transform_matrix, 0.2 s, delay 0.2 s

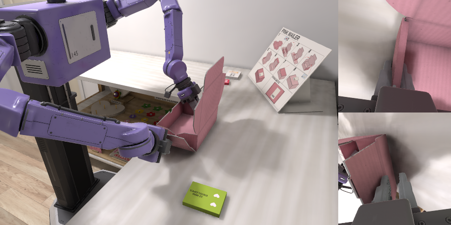R 507 -182 862, 8 76 -64, -7 -64 -77, 17. L 547 120 823, 56 -7 -83, -12 -99 1, 13. Base. Camera 736 -750 1336, -31 81 -50, 94 34 -3
right matrix: 0.995 -0.066 0.078 0.507 -0.102 -0.640 0.761 -0.182 0.000 -0.765 -0.644 0.862; gripper: 0.017
left matrix: 0.822 -0.115 0.557 0.547 -0.090 -0.993 -0.072 0.120 0.562 0.009 -0.827 0.823; gripper: 0.013
base: 0.000 0.000 0.000

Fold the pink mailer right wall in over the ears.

right matrix: 0.995 -0.066 0.077 0.515 -0.101 -0.626 0.773 -0.121 -0.002 -0.777 -0.629 0.884; gripper: 0.060
left matrix: 0.814 -0.110 0.570 0.549 -0.097 -0.994 -0.054 0.121 0.573 -0.011 -0.820 0.816; gripper: 0.004
